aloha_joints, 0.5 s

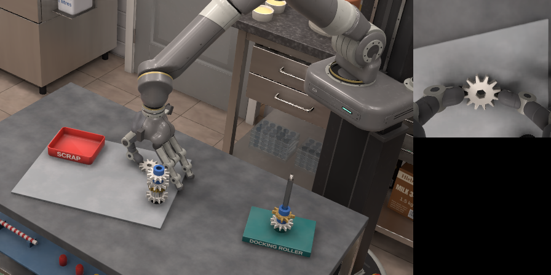R joints 10 48 -7 90 -5 50 -146, 648 -159 16, 0 0 -100, -38 93 0, 46, tips 0 -37 160, 30 110 168, 0 32 160, -30 113 166. Torso joints 840. Camera 1533 1015 1154, -56 -60 -57, -78 62 10
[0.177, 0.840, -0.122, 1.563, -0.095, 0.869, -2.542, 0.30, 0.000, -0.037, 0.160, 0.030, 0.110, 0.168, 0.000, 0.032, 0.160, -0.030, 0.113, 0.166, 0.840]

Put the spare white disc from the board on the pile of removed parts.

[0.152, 0.724, -0.155, 1.559, -0.138, 1.016, -2.583, 0.20, 0.000, -0.030, 0.157, 0.030, 0.102, 0.173, 0.000, 0.021, 0.156, -0.030, 0.102, 0.173, 0.840]
